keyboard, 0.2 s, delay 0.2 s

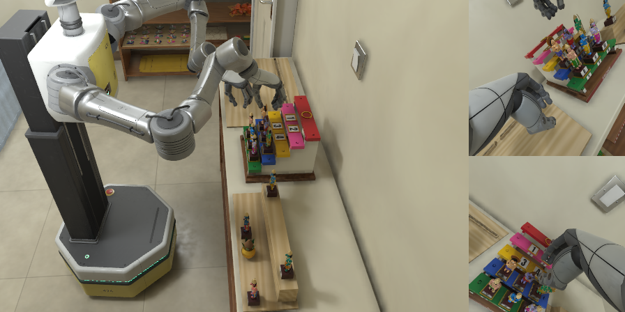R 120 791 1104, 5 100 -1, 99 -5 11, 28, tips 15 29 134, 25 72 135, 7 72 136, -11 73 131. L 34 943 1313, 20 98 -7, -91 21 34, 27, tips 15 -29 134, 25 -72 135, 6 -73 135, -11 -73 131. Base. Camera 1045, 1 68 73, 100 -1 0

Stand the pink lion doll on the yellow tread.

R> a3 s47 L> x1
